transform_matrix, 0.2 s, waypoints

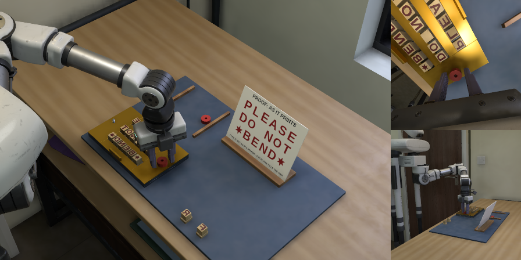R 606 -60 45, 0 0 -100, 85 -52 1, 35. Base. Camera -46 -636 1036, 56 41 -72, 59 -81 0
matrix: 0.524 0.852 0.004 0.606 0.852 -0.524 -0.004 -0.060 -0.002 0.006 -1.000 0.045; gripper: 0.035
base: 0.000 0.000 0.000

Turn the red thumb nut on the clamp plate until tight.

matrix: 0.526 0.851 0.004 0.606 0.851 -0.526 -0.004 -0.061 -0.001 0.006 -1.000 0.045; gripper: 0.001
base: 0.000 0.000 0.001
